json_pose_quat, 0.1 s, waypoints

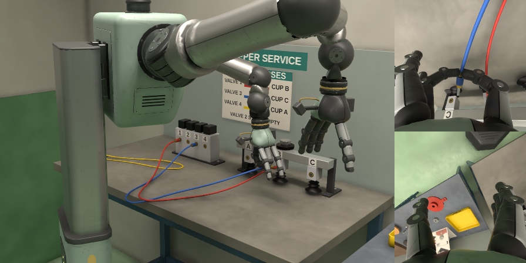R 403 -357 311, 0 0 -100, 0 100 0, 126, tips 0 -75 145, 23 74 147, 0 74 147, -23 74 147. L 506 113 108, 5 -11 -99, -1 99 -11, 0, tips 0 11 128, 23 -78 145, 0 -7 131, -23 -77 145. Base. Camera -274 -1223 645, 36 90 -25, 93 -37 0
{"right": {"position": [0.403, -0.357, 0.311], "rotation": [0.001, 0.000, -1.000, 0.001], "gripper": 0.126, "thumb": [0.000, -0.075, 0.145], "index": [0.023, 0.074, 0.147], "middle": [0.000, 0.074, 0.147], "ring": [-0.023, 0.074, 0.147]}, "left": {"position": [0.506, 0.113, 0.108], "rotation": [0.026, -0.005, 0.998, -0.055], "gripper": 0.000, "thumb": [0.000, 0.011, 0.128], "index": [0.023, -0.078, 0.145], "middle": [0.000, -0.007, 0.131], "ring": [-0.023, -0.077, 0.145]}, "base": [0.000, 0.000, 0.000]}

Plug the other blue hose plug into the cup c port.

{"right": {"rotation": [0.001, 0.000, -1.000, 0.000]}, "left": {"position": [0.563, 0.057, 0.094], "rotation": [0.033, -0.154, 0.986, -0.054], "thumb": [0.000, -0.005, 0.117], "middle": [0.000, 0.020, 0.109], "ring": [-0.023, -0.078, 0.145]}}
